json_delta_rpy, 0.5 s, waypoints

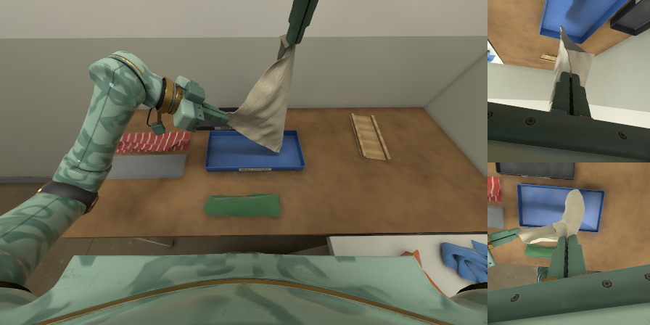R 500 -94 416, 20 5 -98, 31 -95 2, 2. L 464 55 249, 26 -74 -63, 97 23 13, 2. Base. Head 0 58. Camera 140 0 546, 53 0 -85, 0 -100 0

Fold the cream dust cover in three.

{"right": {"position": {"x": -10.6, "y": -2.8, "z": -9.5}, "rotation": {"roll": -1.1, "pitch": 5.3, "yaw": -20.3}, "grip": 0.01}, "left": {"position": {"x": -7.3, "y": 19.6, "z": 16.9}, "rotation": {"roll": 9.6, "pitch": -0.2, "yaw": -0.8}, "grip": 0.00}, "base": {"forward": 0.0, "left": -0.1, "turn_left": 0.0}, "head": {"pan": 0.1, "tilt": 0.0}}
